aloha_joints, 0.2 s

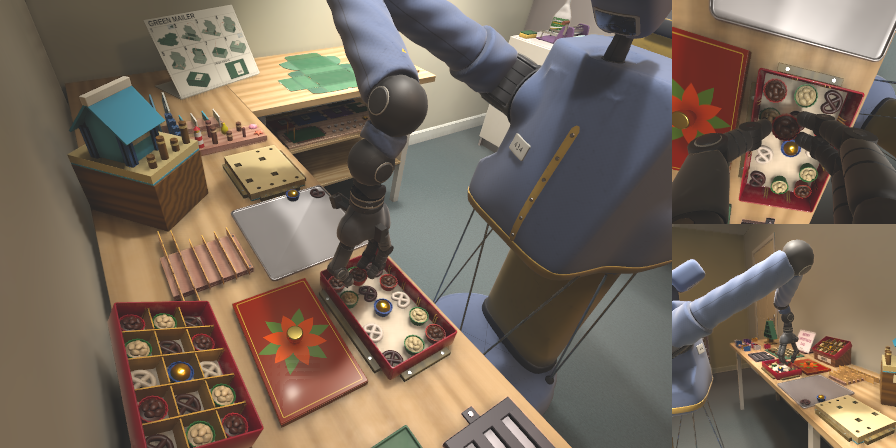R joints 122 10 -110 113 -65 23 -10, 616 102 79, 0 0 -100, -93 -38 0, 30, tips 0 -27 176, 15 26 178, -15 26 178. Torso joints 499. Base. Camera 855 599 674, -26 -71 -65, -95 31 5
[2.122, 0.182, -1.928, 1.975, -1.132, 0.400, -0.176, 0.20, 0.000, -0.027, 0.176, 0.015, 0.026, 0.178, -0.015, 0.026, 0.178, 0.499, 0.000, 0.000, 0.000]

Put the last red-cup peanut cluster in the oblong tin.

[2.112, 0.088, -1.888, 1.938, -1.125, 0.406, -0.130, 0.10, 0.000, -0.021, 0.175, 0.015, 0.021, 0.176, -0.015, 0.021, 0.177, 0.498, 0.000, 0.000, 0.001]
